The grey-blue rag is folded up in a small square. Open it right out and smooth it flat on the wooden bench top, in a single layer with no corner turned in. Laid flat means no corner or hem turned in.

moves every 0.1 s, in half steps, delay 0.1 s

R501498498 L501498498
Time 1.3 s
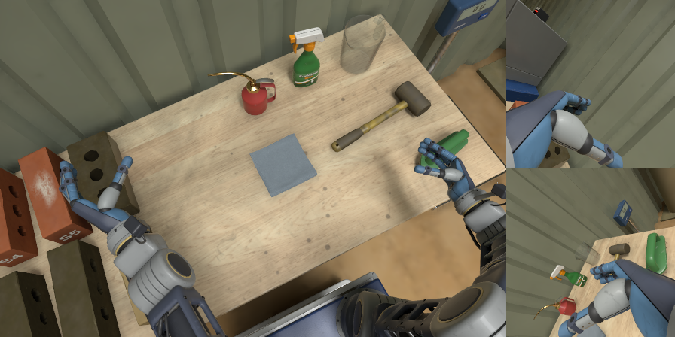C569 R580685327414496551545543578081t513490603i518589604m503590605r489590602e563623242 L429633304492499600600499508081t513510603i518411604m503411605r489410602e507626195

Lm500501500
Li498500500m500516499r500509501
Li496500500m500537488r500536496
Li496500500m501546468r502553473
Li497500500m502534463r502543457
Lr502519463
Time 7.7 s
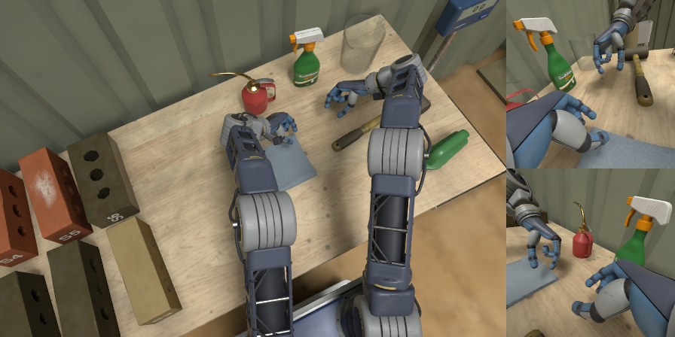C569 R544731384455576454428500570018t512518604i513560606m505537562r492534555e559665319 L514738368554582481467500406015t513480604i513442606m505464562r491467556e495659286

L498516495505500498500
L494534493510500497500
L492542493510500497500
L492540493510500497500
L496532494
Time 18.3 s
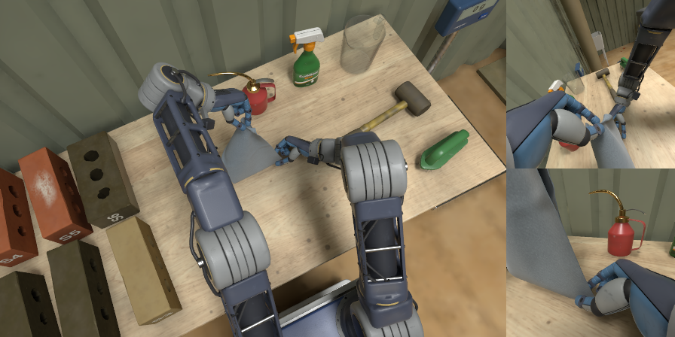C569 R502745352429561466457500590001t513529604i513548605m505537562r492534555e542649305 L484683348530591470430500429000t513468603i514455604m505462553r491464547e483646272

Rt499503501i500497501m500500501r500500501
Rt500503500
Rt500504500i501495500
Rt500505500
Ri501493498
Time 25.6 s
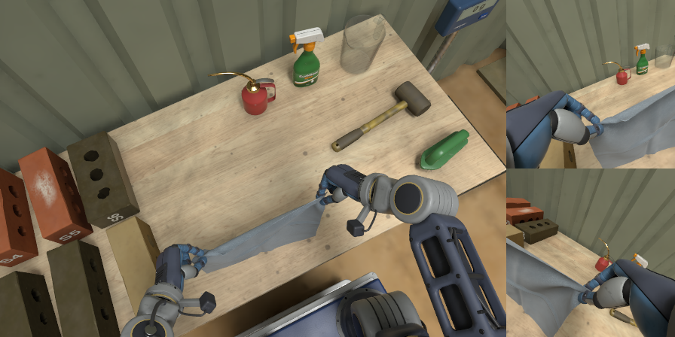C569 R524676301463591482457500590000t511534605i514543606m505538554r492536548e567631207 L464675273546585527551500414000t512467604i514455605m505462553r491464547e515630184

Le517496523
R498504506 L499504504e510494525
R494514515 L493514514e497492526
R483526534 L484526532499496502500
R474536554 L474536552501492504500
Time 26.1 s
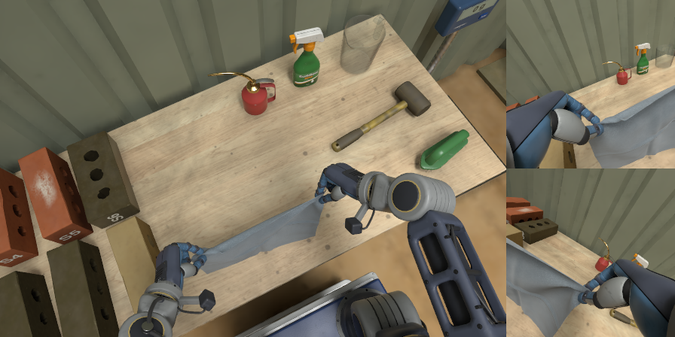C569 R523678304463591482457500590000t511534605i514543606m505538554r492536548e566629212 L463678276545585527551500414000t512467604i514455605m505462553r491464547e515628191

R466540570 L468540569502486511500
R463540578 L465540577502480518500
R463544578 L467542577503476520500
R467552573 L469550572503474520500
R472554558 L474550559504478518500
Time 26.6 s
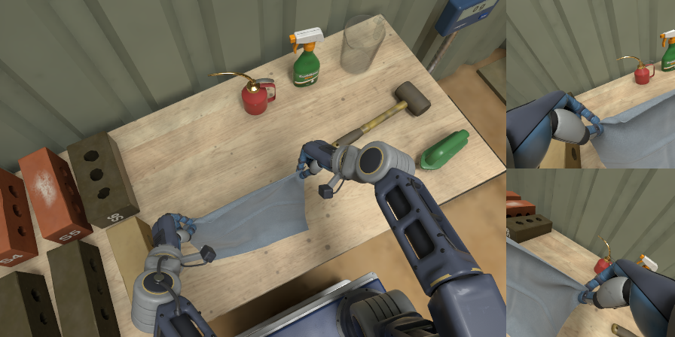C569 R513689324464591482457501590000t511534605i514543606m505538554r492536548e561623237 L454689295529589534564509423000t512467604i514455605m505462553r491464547e506624202

R480550544 L480546544503482516500
R483548534 L485542535502486513500
R485542529 L490538528503488510500
R491528520 L493524519504492508500
R496516511 L496516511501494504500
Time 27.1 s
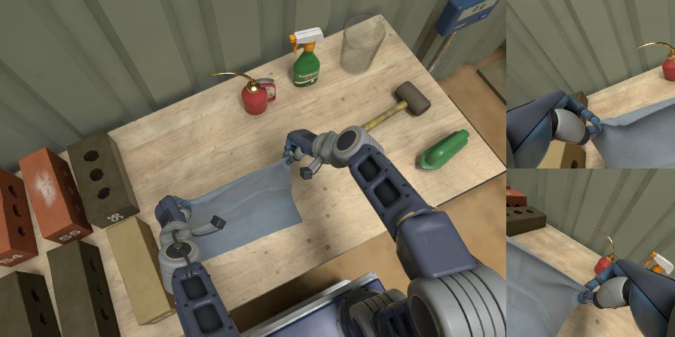C569 R508703335464591482457501590000t511534605i514543606m505538554r492536548e555624251 L449701306513591539572518433000t512467604i514455605m505462553r491464547e497623210

R497512508 L497512508501496504500
R495512507e494502517 L497512508501496504500e503500522
R495512507 L495512507501496504500e505492532
R497512509 L492514510501494504500
R495518509 L491524512501494504500
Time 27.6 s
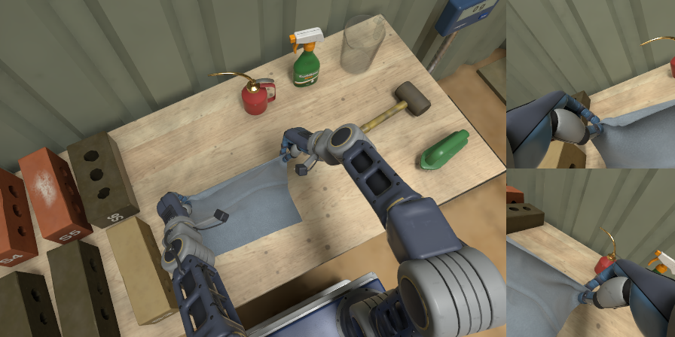C569 R506706338463591482457500590000t511534605i514543606m505538554r492536548e553624256 L448704309509592539574520435000t512467604i514455605m505462553r491464547e497623215

R495512509 L493518512502494505500
R497512508 L495514509501496504500
R497512509 L495512507501496504500
R496516511 L496514511502496505500
R493520514 L493518514502494505500
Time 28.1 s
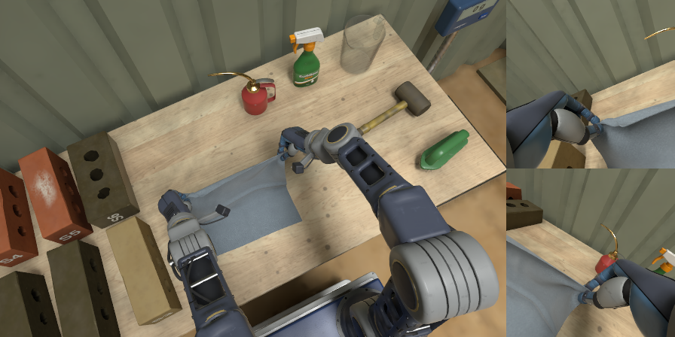C569 R505711341463591482457500590000t511534605i514543606m505538554r492536548e552625261 L446709312504592540576523439000t512467604i514455605m505462553r491464547e494623221

R492522516 L492520516500492506500
R492522516 L493522514500492506500
R494522515 L493522514500492506500
R493524514 L493522514500494506500
R490532522 L490528522502492507500e438516530
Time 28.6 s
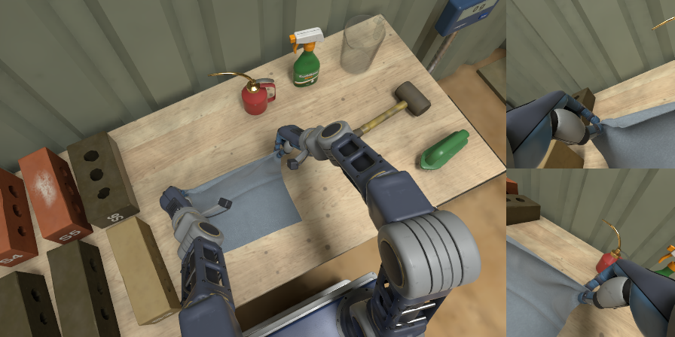C569 R503717345463591482457500590000t511534605i514543606m505538554r492536548e549627269 L444715317496591540578528444000t512467604i514455605m505462553r491464547e482625226

R482552538 L482548536502486511500
R477570551 L478566549502480518500
R474576554 L477574556501478520500
R474572552 L478568554502480518500
R478564549e473548569 L479558552502484518500
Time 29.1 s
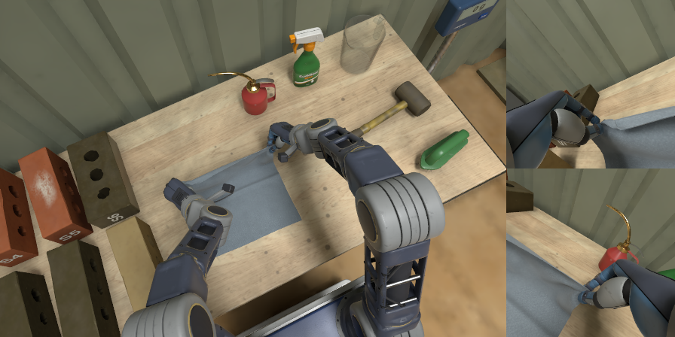C569 R497734357464591482457501590000t511534605i514543606m505538554r492536548e543637289 L438731329479589539581538456000t512467604i514455605m505462553r491464547e459639248

R480552542 L481550546502486518500
R485538531 L485540535502490513500
R491528520 L492534523501494509500
R496518511 L499530508e483534528
R498512506 L503528499499500496500e483522511
